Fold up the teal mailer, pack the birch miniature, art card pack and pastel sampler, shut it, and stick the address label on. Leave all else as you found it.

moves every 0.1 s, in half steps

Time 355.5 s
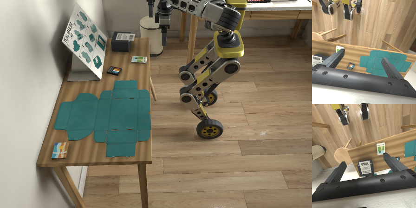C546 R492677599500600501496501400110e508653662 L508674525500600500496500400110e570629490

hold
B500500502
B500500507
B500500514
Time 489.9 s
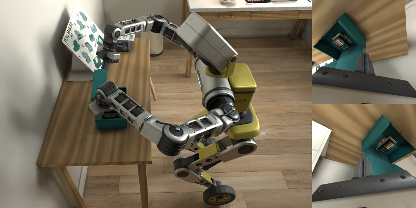C546 R432708497471590469575501434002e498675564 L437708432467590528434499424002e511668373

R476500486500536500500 L473500512501464501500
R475500485499536501500 L473500512500466503500
R477500483500536500500 L473500512499466501500
R477500483499536499500 L473500512500464500500
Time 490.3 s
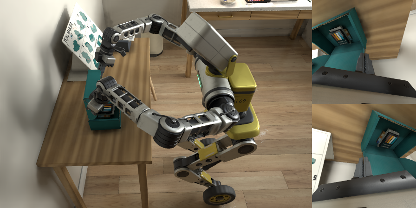C546 R427708495464590476556501417002e495673558 L432708434461590519454499411002e508666379

R477500483499536499500 L474500513500464500500e487482539
R479500484500536500500 L478500515501466501500
R482500484500534500500 L480500516501466501500
R484500482500534500500 L481500515500464500500
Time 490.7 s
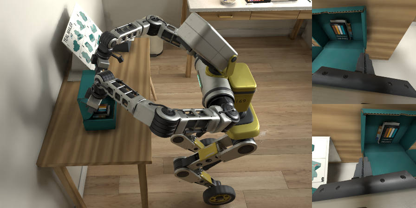C546 R422708491458590488528501404002e493671550 L426708436457590507484500401002e505663387

R487500482497536500500e493484460 L484500515500464500500
R492502483497536500500 L489502515500466500500
R496502484499532501500 L494502517500468503500
R505508490498520513500 L504508510498480515500
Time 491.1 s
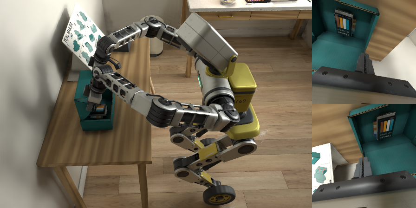C546 R420708488456590500501500400002e491668542 L424708439456590495511500401002e502661396

R516514496497506527500 L513514505497494527500e519480474
R521518499497498532500 L518516502497502532500
R520520501497498532500 L518518502497502532500
R518522499497498532500 L518520502497500532500
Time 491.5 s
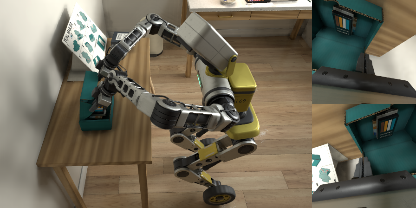C546 R423711487436577500499499400002e494669551 L427711440437577493513501401002e507658389

R518522499497498530500 L517520504497500532500
R517524501497500530500 L514520503497502532500
R516526499497500530500e502512514 L513520502497502532500e499504496
R513528499499498531500e498516510 L510522502499500534500e493510501
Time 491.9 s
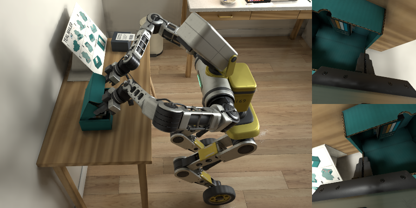C546 R427715488419558499499497400002e495671556 L430716440419559492513503401002e508658387

R513528499499498531500e495524507 L508522503499500534500
R510528499497500530500e491532502 L506524503497502532500
R507528499497500527500e490532498 L506522503497502530500
R506520497499498517500 L503512503499500520500
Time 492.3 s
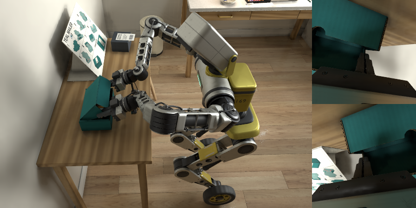C546 R428719488408539498500495400002e493677556 L432720440409540491512504401002e504664388

L500504503
R501506499500498497500
hold
R501506499500498497514
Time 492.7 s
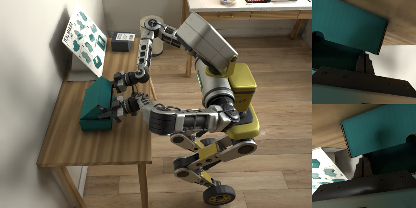C546 R429721488406533498500495400002e493678556 L432722440406534491512505401002e504665388

R504504499500498497513
R506500500 L499498501
R518490502
R534486501
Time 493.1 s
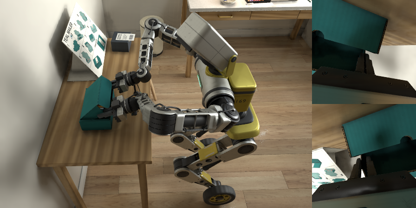C546 R432720488406534497501495400016e494678557 L432722441407535491511505401002e504665388

R545482502
R548482505501500499500e509482513
R533488527506496497500e521480529
R514494547514490495500
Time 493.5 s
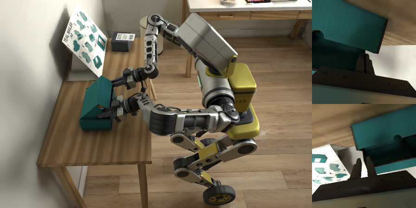C546 R441717491407536496504498400015e496675561 L432721441407535491511505401002e504665388

R502496552521482494500
R501492545527478491500
R504484540529476490500
R507474531529476490500
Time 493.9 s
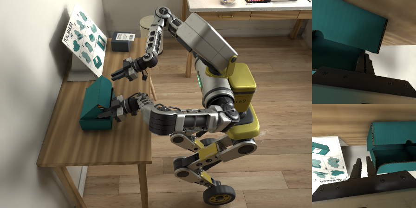C546 R441714501411544489521518404015e507671574 L432721441407535491511505401002e504665388

R509464519529476490500e543462526
R508458506529476490532e535456511
R507456496529476490500e525458501
R507458493529478490500e521460494
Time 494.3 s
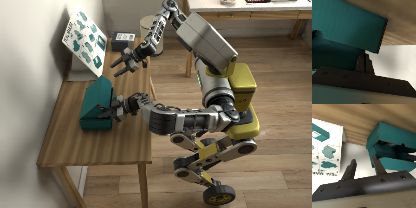C546 R443706502416553484537533413047e515663578 L432721441407535491511505401002e504665388

R509456489529476493500e519460488
R508458488530476491500e515464486
R505460482530476491500e505464476
R504468472529476490500
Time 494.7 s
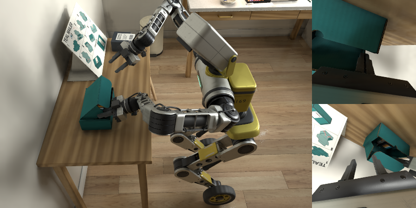C546 R445696499424563482556549433047e518655574 L432721441407535491511505401002e504665388

R500478465529478490500
R496488460530478491500
R493498457530476491500
R492504456529476490500
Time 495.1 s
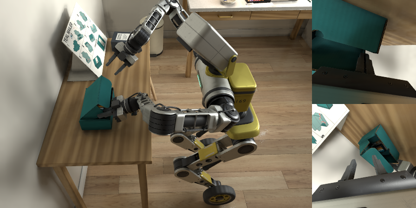C546 R444694490433572485570556456047e514649564 L432721441407535491511505401002e504665388

R492506456529476490500
R492506456529476490500
R492506456527476491500
R492506456529476493500
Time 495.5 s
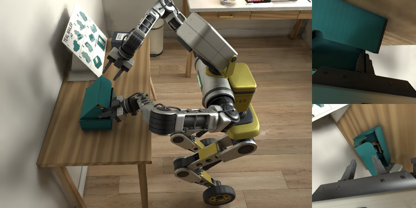C546 R442696480441580490580557482047e507647552 L432721441407535491511505401002e504665388

R490508457529476493500e480494434
R488512457527478491500
R483526458519484494500
R479538460510492496500
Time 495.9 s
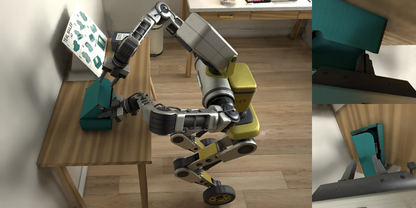C546 R439700470447585496585553504047e502648538 L432721441407535491511505401002e504665388

R477542475
R482536489501498501500
R490520498
R497506500 L500500500499500501514
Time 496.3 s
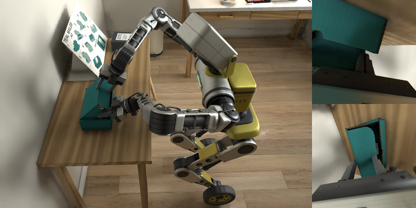C546 R436706468447585497584553506047e499652533 L432722441407535491511505401002e504665388

L503498500499500501513
L507496502
L521492502
L535488503
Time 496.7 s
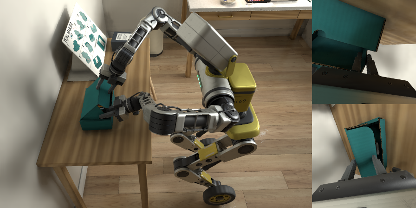C546 R436706468447585497584553505048e499652533 L436720441406534491511504401015e504664388

L547482503e512480495
L548482502500502500500e514476492
L529490493497512494500e525484468
L506500483496524487500e535504438
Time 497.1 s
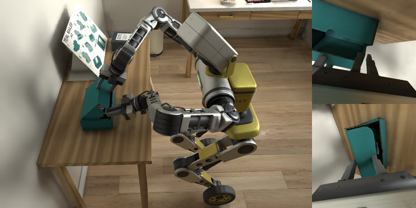C546 R436706468447585497584553505048e499651533 L443717441407536495507503400015e508660384

L497504479495530486500e540520422
L495506480495530488485e540524428
L492508483495530488500e538518443
L488512487495530486500e534514455
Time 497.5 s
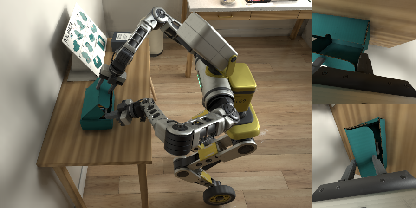C546 R436706468447585497584553505048e499651534 L442719437412545514485500401000e516664369

L486512494495530486500e524516467
L486514499493530487500e515514478
L486514502493530487500e509504489
L484514504495528486500e504498499
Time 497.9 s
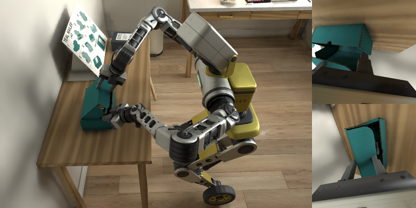C546 R436706468447585497584553505048e499651533 L439722436424556533460499408000e520667364

L489514502498518491500e499506499
L497518503e494516497
L500520500
L501520499
